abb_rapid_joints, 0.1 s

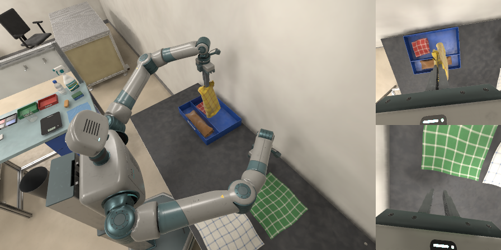R joints 84 12 -93 57 89 -86 -59, 741 -85 95, -6 -2 -100, -97 -25 7, 30. L joints 109 49 -92 80 99 -103 42, 665 398 368, 1 1 -100, 18 -98 0, 3. Torso joints 750. Base. Camera 320 -497 1150, 12 63 -77, 93 -35 -13
T_ROB_R: MoveAbsJ [83.7,12.0,-92.6,56.9,88.7,-86.5,-59.2], vmax, fine, tool0;
T_ROB_R: g_MoveTo 29.8;
T_ROB_L: MoveAbsJ [108.6,48.7,-91.8,79.7,99.1,-103.4,42.0], vmax, fine, tool0;
T_ROB_L: g_MoveTo 3.3;
Set_torso [750.4];
Set_base [0.0,0.0,0.0];

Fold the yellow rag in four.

T_ROB_R: MoveAbsJ [83.6,12.0,-92.6,56.9,88.6,-86.4,-59.2], vmax, fine, tool0;
T_ROB_L: MoveAbsJ [109.8,53.3,-91.3,88.6,101.2,-104.5,46.7], vmax, fine, tool0;
T_ROB_L: g_MoveTo 0.0;
